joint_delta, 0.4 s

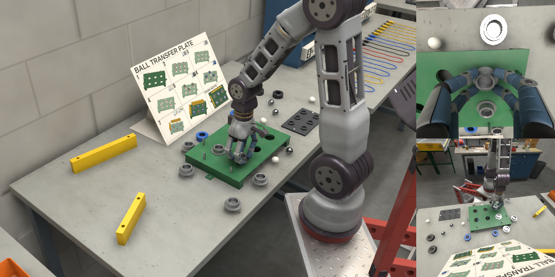R joints 47 9 140 0 31 -95, 525 -245 62, 0 0 -100, 67 75 0, 25, tips 19 -20 146, 18 22 146, -18 20 147, -18 -22 147. Torso joints 362. Base. Camera 692 813 892, -5 -81 -58, -100 5 1

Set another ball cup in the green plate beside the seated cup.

R500515505500480501485t499520491i500468485m500469485r500533485 B500500500
